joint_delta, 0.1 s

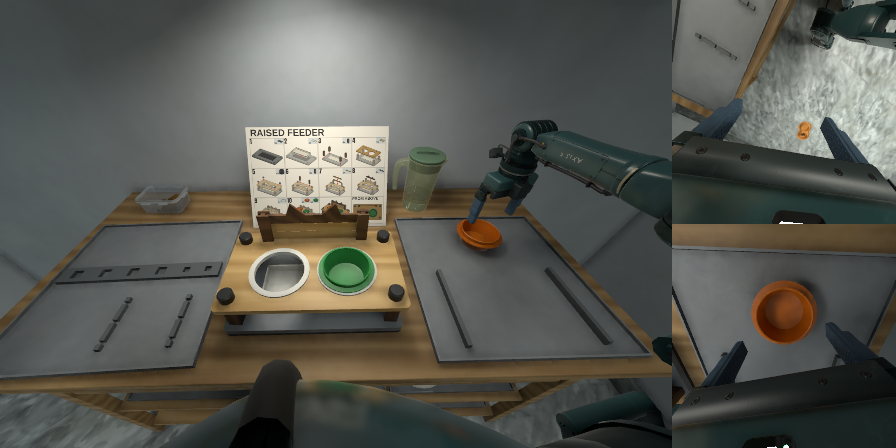R joints 83 60 -87 58 -92 86 -7, 518 -520 120, -1 -1 -100, 8 -100 1, 110. L joints 108 105 -79 132 106 -113 131, 238 411 277, 1 0 -100, -98 -18 -1, 110. Torso joints 399. Base. Head -12 42. Camera 111 -17 534, 73 -15 -67, -20 -98 0

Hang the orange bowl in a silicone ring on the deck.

R469481499468502463482500 B500500500
